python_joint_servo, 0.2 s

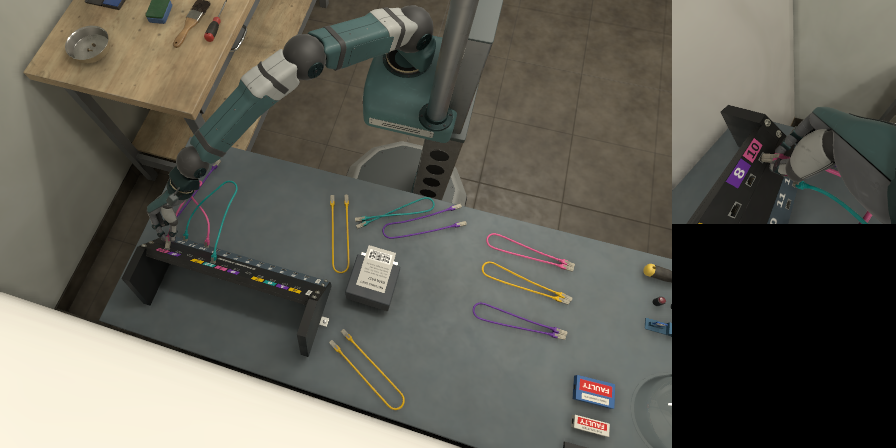R joints -52 64 52 21 68, 529 672 979, -21 64 -74, 97 5 -23, 1, tips 13 35 125, 17 57 126, 6 45 62. Torso joints 670. Base. Camera -75 930 2090, 16 -35 -93, -95 -30 -5
arm.servo_j([-0.916, 1.112, 0.909, 0.361, 1.179])
arm.gripper.move(0.001)
arm.move_thumb(0.013, 0.035, 0.125)
arm.move_index(0.017, 0.057, 0.126)
arm.move_middle(0.006, 0.045, 0.062)
torso.move(0.670)
base.move(0.000, 0.000, 0.000)

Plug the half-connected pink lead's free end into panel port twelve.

arm.servo_j([-0.916, 1.113, 0.908, 0.360, 1.179])
arm.gripper.move(0.000)
arm.move_thumb(0.016, 0.047, 0.121)
arm.move_index(0.018, 0.045, 0.121)
arm.move_middle(0.006, 0.045, 0.063)
